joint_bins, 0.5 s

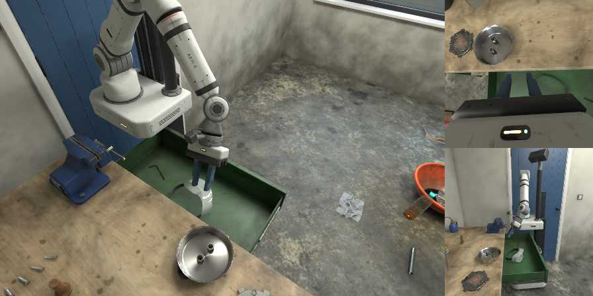R joints -82 36 103 -55 39 -56, 254 570 266, 54 17 -82, 8 -99 -15, 32. Torso joints 580. Camera 592 849 868, -59 -37 -72, -57 82 4

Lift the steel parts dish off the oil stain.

146 147 112 88 116 196 74 128
